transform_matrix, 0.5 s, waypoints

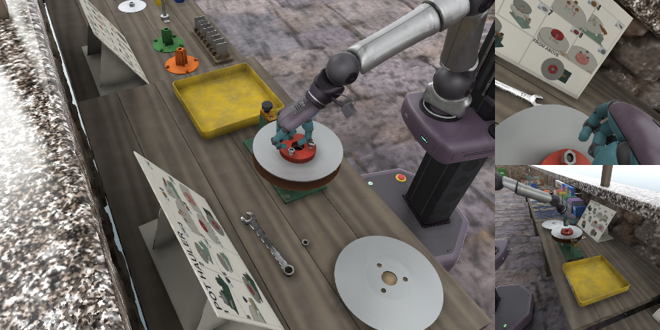R 631 160 940, 0 0 -100, 100 8 0, 17, tips 17 24 107, 17 69 108, 6 43 74, -10 40 66, -22 39 59. Base. Camera 917 863 1674, -16 -66 -73, -97 22 1
matrix: -0.084 0.996 0.003 0.631 0.996 0.084 0.000 0.160 -0.001 0.003 -1.000 0.940; gripper: 0.017; thumb: 0.017 0.024 0.107; index: 0.017 0.069 0.108; middle: 0.006 0.043 0.074; ring: -0.010 0.040 0.066; little: -0.022 0.039 0.059
base: 0.000 0.000 0.000

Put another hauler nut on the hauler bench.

matrix: -0.080 0.997 0.000 0.632 0.997 0.080 0.000 0.159 0.000 0.000 -1.000 0.917; index: 0.017 0.070 0.107; middle: 0.006 0.043 0.073; ring: -0.010 0.041 0.066; little: -0.021 0.039 0.059
